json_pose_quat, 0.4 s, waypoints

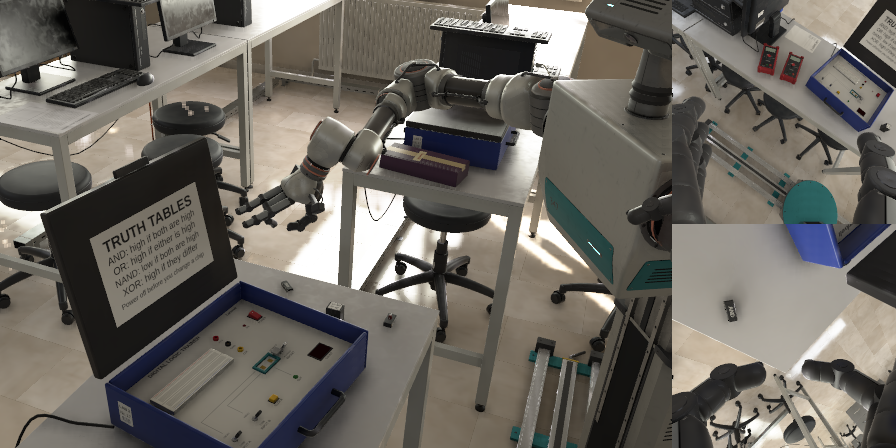R 616 -342 172, 45 -3 -89, 85 33 41, 27, tips 0 -23 129, 23 100 131, 0 22 130, -23 100 131. L 274 438 566, 73 -9 -68, -1 -99 13, 126, tips 0 76 145, 23 -74 147, 0 -74 147, -23 -74 147. Camera 737 996 944, -16 -86 -49, -99 16 4
{"right": {"position": [0.616, -0.342, 0.172], "rotation": [0.196, 0.568, 0.790, 0.119], "gripper": 0.027, "thumb": [0.000, -0.023, 0.129], "index": [0.023, 0.100, 0.131], "middle": [0.000, 0.022, 0.130], "ring": [-0.023, 0.100, 0.131]}, "left": {"position": [0.274, 0.438, 0.566], "rotation": [0.061, 0.915, 0.022, 0.397], "gripper": 0.126, "thumb": [0.000, 0.076, 0.145], "index": [0.023, -0.074, 0.147], "middle": [0.000, -0.074, 0.147], "ring": [-0.023, -0.074, 0.147]}}

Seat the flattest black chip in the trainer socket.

{"right": {"position": [0.618, -0.355, 0.037], "rotation": [0.021, 0.585, 0.811, 0.025], "thumb": [0.000, -0.024, 0.129], "index": [0.023, 0.103, 0.128], "middle": [0.000, 0.022, 0.131], "ring": [-0.023, 0.103, 0.128]}, "left": {"position": [0.274, 0.438, 0.565], "rotation": [0.061, 0.916, 0.022, 0.397]}}
